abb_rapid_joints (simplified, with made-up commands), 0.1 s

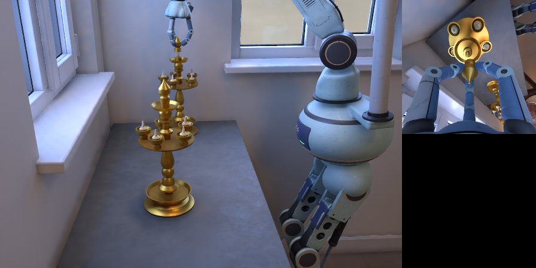R joints 22 26 74 5 73 -142, 532 -199 374, 5 2 -100, -48 88 0, 26, tips 0 -19 146, 19 11 146, -18 12 146. Torso joints 308. Base. Camera 525 1345 648, -5 -92 -39, -100 5 -1
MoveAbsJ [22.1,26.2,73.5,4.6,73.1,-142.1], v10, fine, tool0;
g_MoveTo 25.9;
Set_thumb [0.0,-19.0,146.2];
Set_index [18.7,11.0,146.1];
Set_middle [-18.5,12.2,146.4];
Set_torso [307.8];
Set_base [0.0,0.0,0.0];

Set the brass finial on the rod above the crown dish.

MoveAbsJ [22.6,26.2,73.4,4.8,73.0,-142.7], v30, fine, tool0;
g_MoveTo 11.1;
Set_thumb [1.0,-7.2,141.2];
Set_index [5.5,4.7,140.0];
Set_middle [-1.7,2.0,137.4];
